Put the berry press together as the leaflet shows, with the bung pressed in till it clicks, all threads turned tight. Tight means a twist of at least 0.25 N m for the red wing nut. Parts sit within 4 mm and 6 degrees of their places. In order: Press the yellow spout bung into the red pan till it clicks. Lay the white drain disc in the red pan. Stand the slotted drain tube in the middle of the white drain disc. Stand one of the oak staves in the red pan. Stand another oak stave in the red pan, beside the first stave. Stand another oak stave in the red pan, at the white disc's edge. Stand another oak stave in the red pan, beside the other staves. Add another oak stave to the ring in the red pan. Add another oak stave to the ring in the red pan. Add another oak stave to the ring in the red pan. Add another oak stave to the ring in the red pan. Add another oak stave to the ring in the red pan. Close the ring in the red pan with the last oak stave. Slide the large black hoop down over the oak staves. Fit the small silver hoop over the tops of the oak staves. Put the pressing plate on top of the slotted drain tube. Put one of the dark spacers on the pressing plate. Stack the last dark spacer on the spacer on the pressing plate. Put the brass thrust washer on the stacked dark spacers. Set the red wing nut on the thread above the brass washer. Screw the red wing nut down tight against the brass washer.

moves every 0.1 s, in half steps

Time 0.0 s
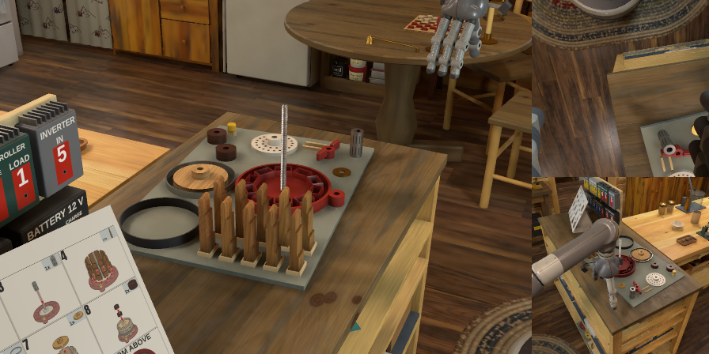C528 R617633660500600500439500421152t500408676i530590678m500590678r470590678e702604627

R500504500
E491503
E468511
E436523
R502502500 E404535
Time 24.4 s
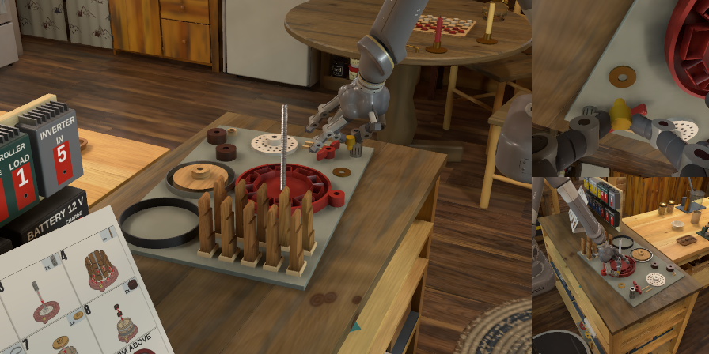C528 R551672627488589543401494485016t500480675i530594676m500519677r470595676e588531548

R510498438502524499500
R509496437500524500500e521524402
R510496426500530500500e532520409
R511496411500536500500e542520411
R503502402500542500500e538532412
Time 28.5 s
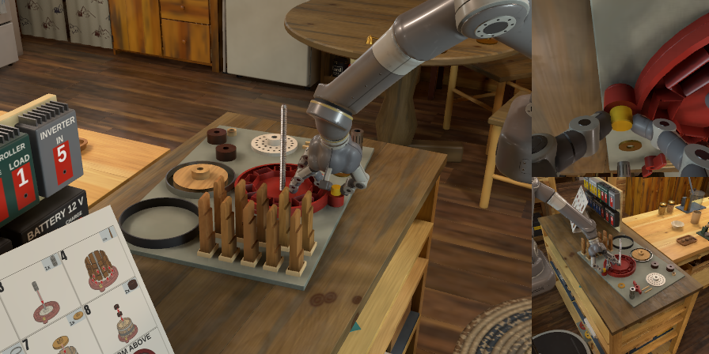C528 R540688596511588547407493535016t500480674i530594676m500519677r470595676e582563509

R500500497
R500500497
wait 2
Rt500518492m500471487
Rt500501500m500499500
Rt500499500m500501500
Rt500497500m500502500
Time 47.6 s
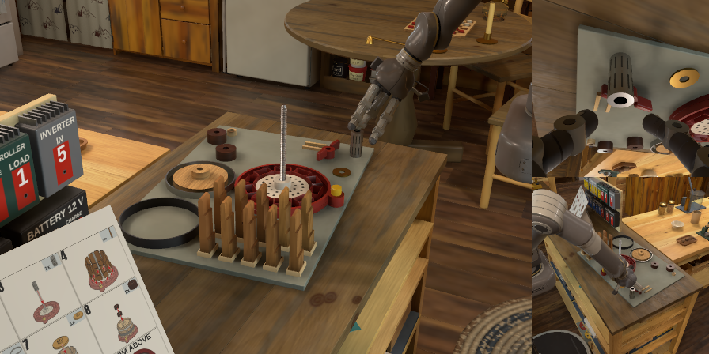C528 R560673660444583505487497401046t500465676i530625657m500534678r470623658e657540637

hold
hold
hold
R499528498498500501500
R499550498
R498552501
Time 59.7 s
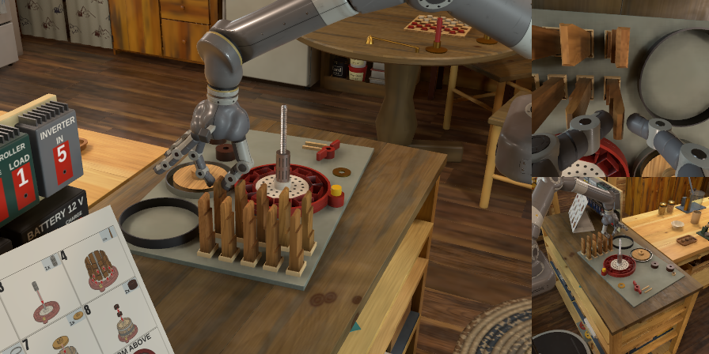C528 R476667565493600502406492533013t500480676i530619662m500517678r470624657e567559536

Rt500504500m500495500
Rt500504500m500495500
R500502500t500504500m500495500
Rt500505498i500504496m500491496r500498502
R500498500500498500500t500512494i500501499m500480490r500495505
R501476502t500518491i500497502m500472484r500493506
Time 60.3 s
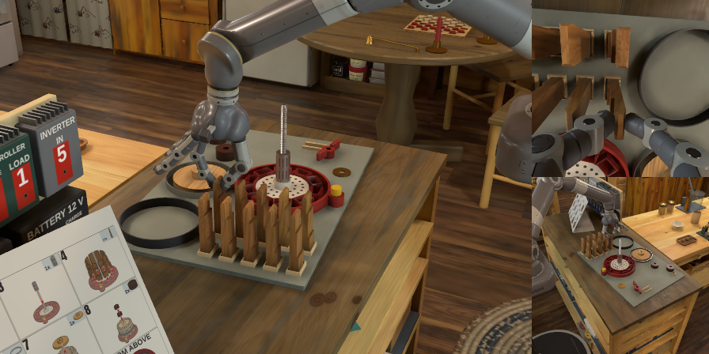C528 R476667565493600502406492532005t500484676i530618663m500512678r470623658e567559536

R501450510500494500500i500495504m500474486r500492506
R503448543500472500500t500518492i500495504m500473486r500492506
R507462579500446500500i500497502r500492506
R511468601500430500500i500498501r500492505
R515466609500424500500i500498501r500492505e505466585
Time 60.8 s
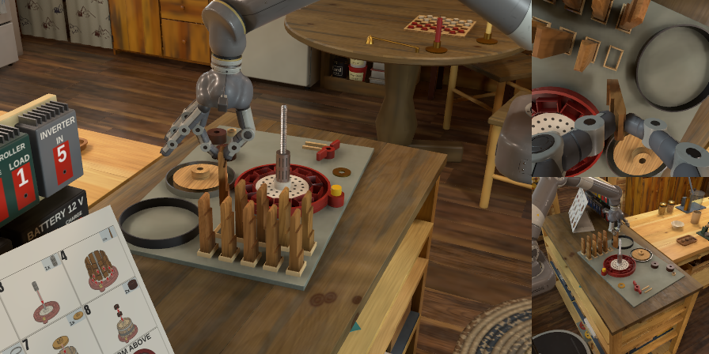C528 R477656580492600500400492496003t500485675i530609669m500512677r470611668e569550549

R523466607499422498500i500497502r500492505e508470586
R529468601499420498500i500495503r500492505e514470583
R540468598498420501500i500495503r500492505e523468578
R550466592500420500500e530468572
R566466583500420500500i500497501e538462562
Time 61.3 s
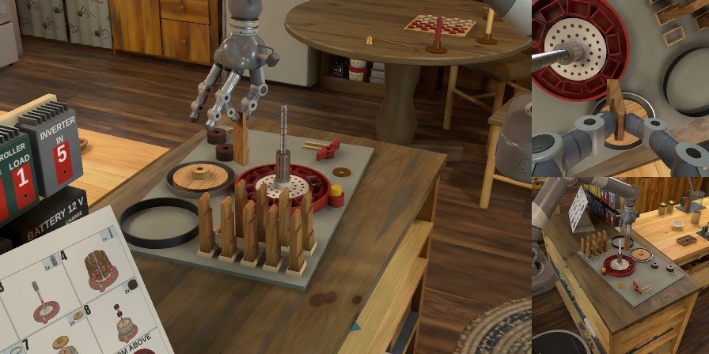C528 R487646607494600494431491428003t500485675i530604672m500512677r470599675e574542571

R580470574499420498500
R589480566499422498500i500497501
R589498560502424499500i500495502r500500499
R563538543502444499500
R534580521500472497500i500494502
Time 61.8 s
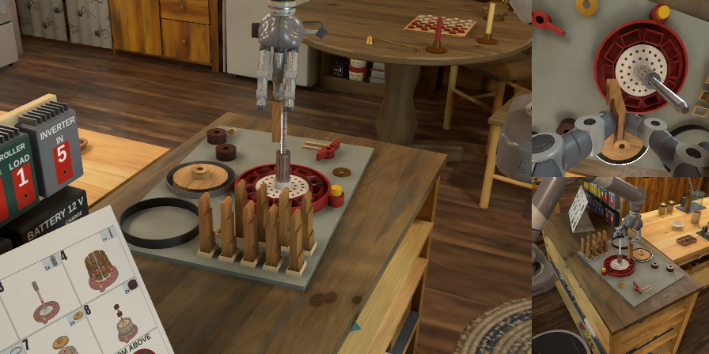C528 R509644624499600491493491401003t500485675i530598675m500512677r470598675e585533584

R511588506500490497500r500497501
R501566502e479520503
R503534500
R502514499
hold
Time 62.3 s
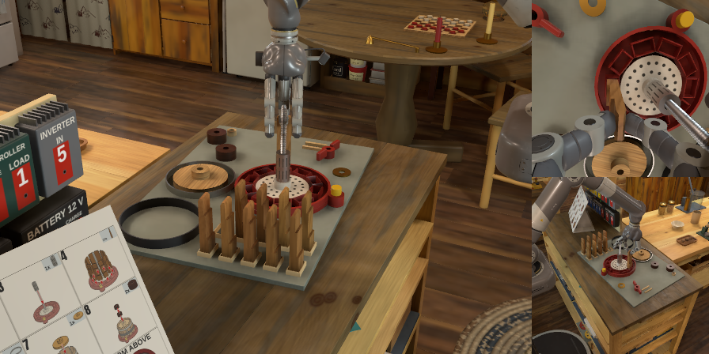C528 R510658625501600492497492400003t500485675i530594676m500512677r470595676e580538586

hold
R500508500498498501500
R499514498
R500518500500498500500
R500520500
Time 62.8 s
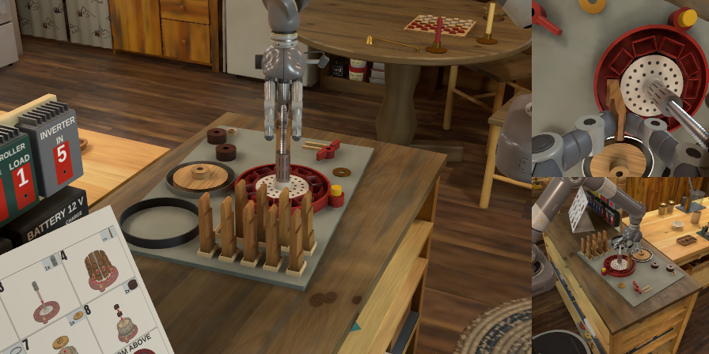C528 R510660625500600491498491400003t500485675i530594676m500512677r470595676e579539587

R502524499
R502526499
R500516500
hold
hold
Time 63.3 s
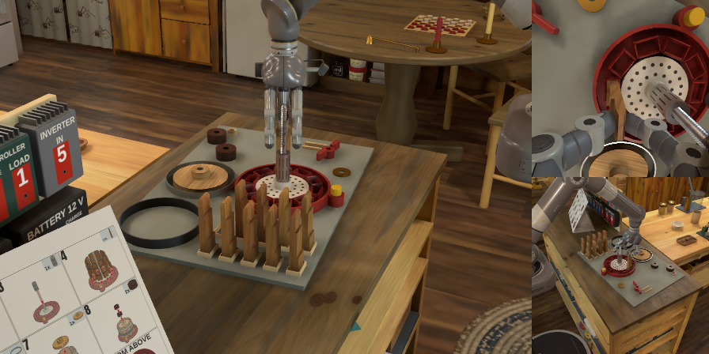C528 R510665625500600491498491400003t500485675i530594676m500512677r470595676e578540588

hold
Rt500509497m500486494
Rt500499500m500499500
Rt500498500m500501500
Rt500497500m500502500
Rt500497499m500503499
Rt500497500i500502499m500504500r500502499
Ri500504498m500504500r500504498
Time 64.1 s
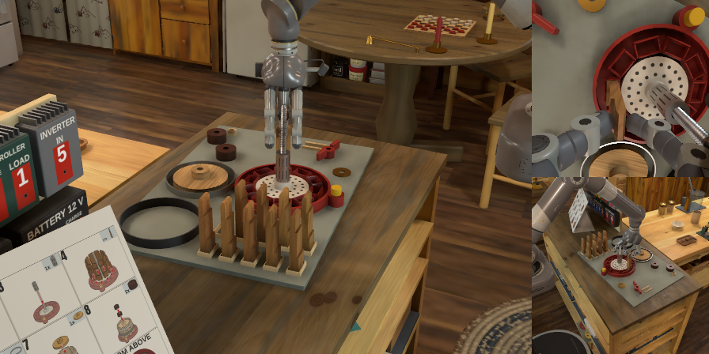C528 R510665625500600491498491400012t500480675i530595676m500516678r470596676e578540588

Ri500514493r500515492
R500488500i500522488m500502500r500520488
R500460500t500499500i500520488r500519488
R500426500i500514490m500501500r500515489
R500402497500502500500i500510492r500510493
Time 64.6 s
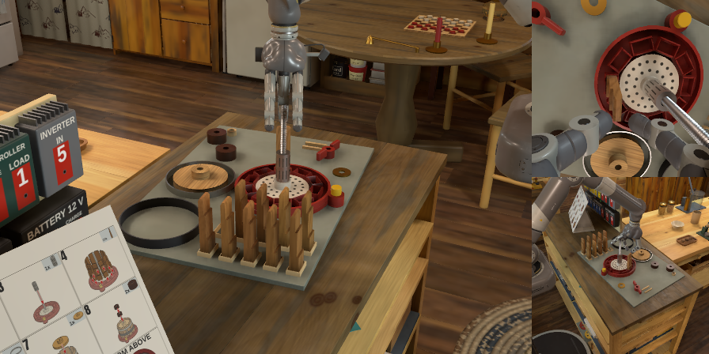C528 R510653625500600491498491400016t500479675i530618662m500519678r470619661e581537587

R489410478500516500500r500507495e529468470
R470442444499540498500e510482454
R455478412499558498500r500501499e496494443
R449504398502568499500i500501499
R448518394502572499500r500502498
